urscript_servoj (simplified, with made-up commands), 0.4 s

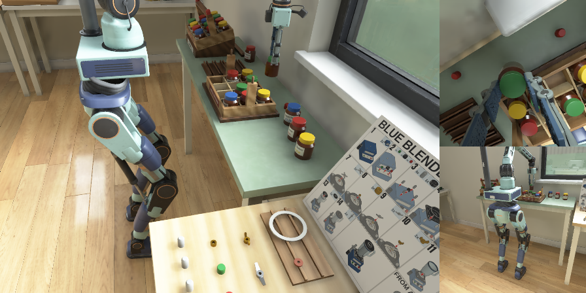R joints -20 44 -36 88 29 57 -8, 585 -38 952, 1 0 -100, -27 -96 0, 42. Torso joints 382. Base. Camera 53 -1123 1395, 23 76 -60, 96 -26 4
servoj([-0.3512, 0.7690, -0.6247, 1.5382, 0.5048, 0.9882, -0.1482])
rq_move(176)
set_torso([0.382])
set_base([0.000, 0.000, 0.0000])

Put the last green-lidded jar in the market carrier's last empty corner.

servoj([-0.4462, 0.5032, -0.7308, 1.8270, 0.4008, 0.9583, -0.1879])
rq_move(200)
